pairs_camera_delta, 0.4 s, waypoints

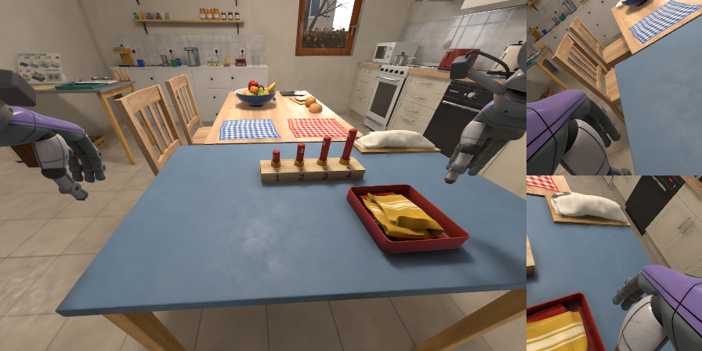R 375 -10 356, -14 87 48, 74 -23 63, 80, tips 15 -1 124, 21 94 126, 4 94 125, -13 95 122. L -296 12 306, 0 82 57, 26 55 -79, 36, tips 15 -21 124, 21 -72 125, 4 -72 125, -13 -73 122. Base. Camera 338, 0 -82 -57

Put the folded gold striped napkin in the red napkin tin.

R: position x=-6 y=-3 z=-13 rotation rx=+2.7 ry=-12.5 rz=-12.5 grip=-1 thumb thumb_x=+0 thumb_y=+0 thumb_z=+0 index index_x=+0 index_y=+0 index_z=+0 middle middle_x=+0 middle_y=+0 middle_z=+0 ring ring_x=+0 ring_y=+0 ring_z=+0 | L: position x=+0 y=+0 z=+0 grip=+1 thumb thumb_x=+0 thumb_y=+0 thumb_z=+0 index index_x=+0 index_y=+0 index_z=+0 middle middle_x=+0 middle_y=+0 middle_z=+0 ring ring_x=+0 ring_y=+0 ring_z=+0
